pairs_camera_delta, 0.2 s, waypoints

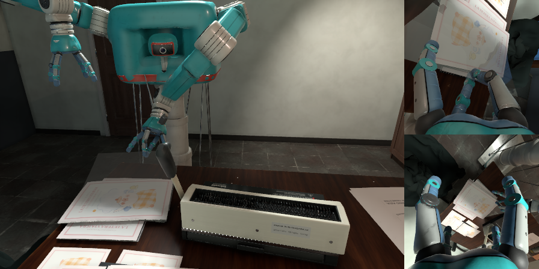R -401 -174 821, 3 93 37, 98 3 -17, 126, tips 0 -73 123, 72 0 123, 0 72 123, -72 0 123. L -188 64 901, -26 93 -25, -33 -33 -88, 0, tips 0 8 124, 75 0 122, 0 0 125, -75 0 122. Camera 1252, -3 -93 -36

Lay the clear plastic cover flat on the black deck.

R: position x=+0 y=+0 z=+0 rotation rx=-0.1 ry=+0.0 rz=+0.0 | L: position x=+17 y=-38 z=-23 rotation rx=+0.1 ry=+2.8 rz=+1.1 grip=+1 thumb thumb_x=+0 thumb_y=-28 thumb_z=-22 index index_x=+1 index_y=+0 index_z=+0 middle middle_x=+0 middle_y=+41 middle_z=-38 ring ring_x=+0 ring_y=+0 ring_z=-1
